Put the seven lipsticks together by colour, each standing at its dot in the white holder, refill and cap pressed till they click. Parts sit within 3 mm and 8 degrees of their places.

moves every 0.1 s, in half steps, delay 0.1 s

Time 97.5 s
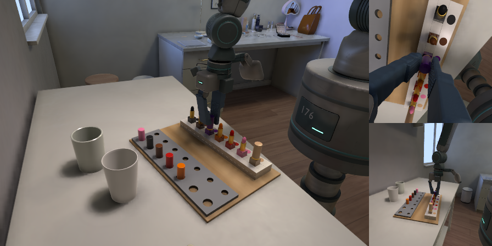C530 R523587406499600499580502559017e561436413

R503494500
R503486500
R504486502
R504488502
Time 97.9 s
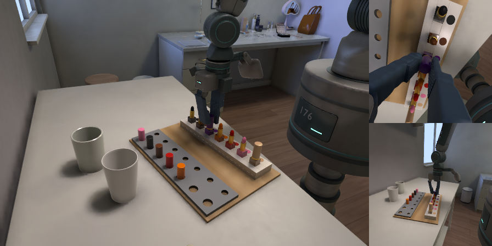C530 R523586406501600500580499560017e563435413

hold
hold
hold
R501504499
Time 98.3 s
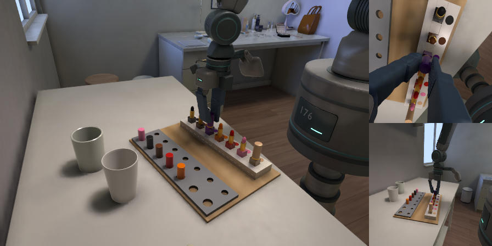C530 R523585406500600500580500559017e563434413

R501510499
R500508500
R500502500500500500510
R503500500500500500507
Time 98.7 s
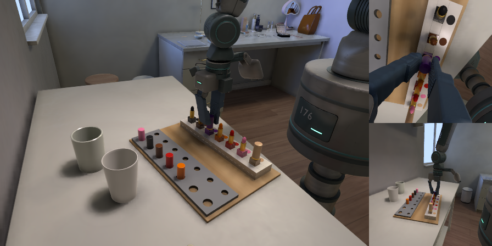C530 R523587406501600500580500559017e562436413

hold
hold
hold
hold
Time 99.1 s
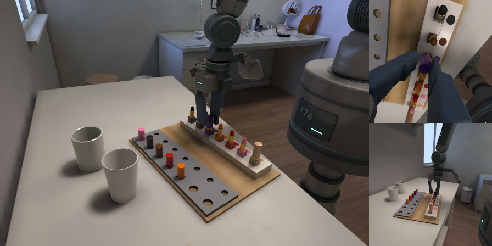C530 R523587406501600500580500560025e562436413

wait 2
R503476500
R504456502
R503452500
R499462499
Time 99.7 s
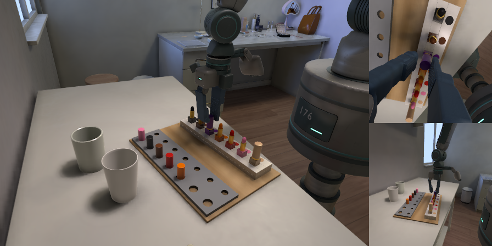C530 R523581406500600500580500560025e566431413

R482478486
R463490474
R441498459
R423500446
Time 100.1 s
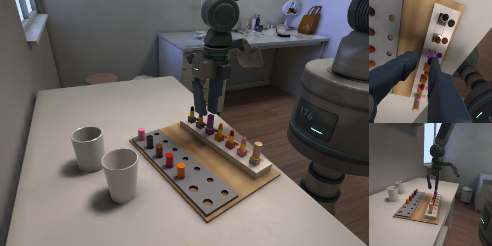C530 R517577402501600500580500559025e565433411

R415508440
R415518440
R416534444
R422546447
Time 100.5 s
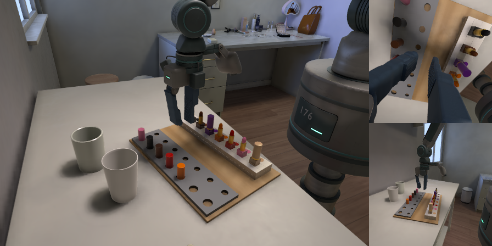C530 R499580390501600500580499560025e555444404

R442542461
R466526474
R486510488
hold
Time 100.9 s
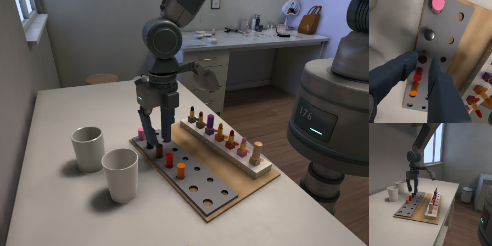C530 R488588382501600500580499560025e549454400

hold
hold
hold
hold
R501508501
